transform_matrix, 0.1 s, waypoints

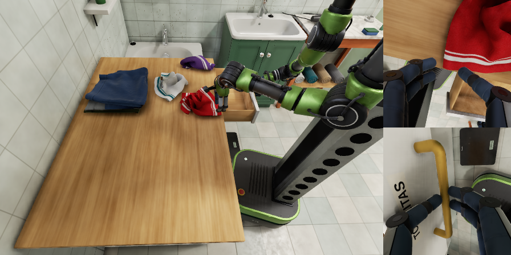R 237 -311 750, 42 13 -90, -85 -28 -44, 8, tips 0 -16 144, 12 9 146, -12 10 147. L 422 37 913, 0 0 -100, 47 -88 0, 33, tips 0 25 145, 12 -24 146, -12 -24 146. Base. Camera 380 705 1564, 15 -60 -78, -96 -28 3
right matrix: 0.311 -0.851 0.424 0.237 -0.950 -0.282 0.132 -0.311 0.007 -0.444 -0.896 0.750; gripper: 0.008; thumb: 0.000 -0.016 0.144; index: 0.012 0.009 0.146; middle: -0.012 0.010 0.147
left matrix: 0.884 0.468 -0.002 0.422 0.468 -0.884 0.000 0.037 -0.002 -0.001 -1.000 0.913; gripper: 0.033; thumb: 0.000 0.025 0.145; index: 0.012 -0.024 0.146; middle: -0.012 -0.024 0.146
base: 0.000 0.000 0.000

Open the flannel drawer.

right matrix: 0.311 -0.860 0.405 0.221 -0.950 -0.284 0.128 -0.317 0.005 -0.425 -0.905 0.745; gripper: 0.000; thumb: 0.000 -0.002 0.139; index: 0.012 0.003 0.144; middle: -0.012 0.002 0.144
left matrix: 0.887 0.463 0.008 0.422 0.463 -0.887 -0.001 0.037 0.007 0.005 -1.000 0.913; gripper: 0.032; thumb: 0.000 0.026 0.145
